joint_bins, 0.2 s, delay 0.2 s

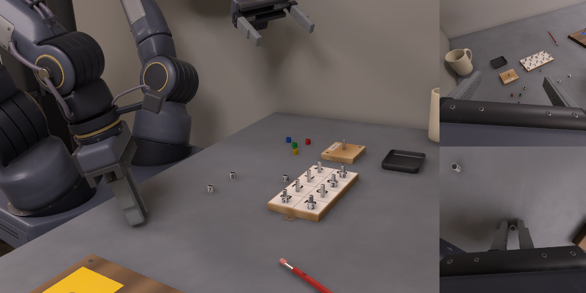R joints 2 7 8 125 -19 40 156, 377 -183 16, 20 17 -97, 66 -75 0, 17. L joints 12 -35 -2 131 34 36 107, 357 239 216, 81 -34 -47, -43 -90 -10, 110. Torso joints 410. Camera 858 -542 318, -62 71 -34, 76 64 -6

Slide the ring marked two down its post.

127 126 129 126 130 132 127 14 128 128 128 128 128 128 128 255 128
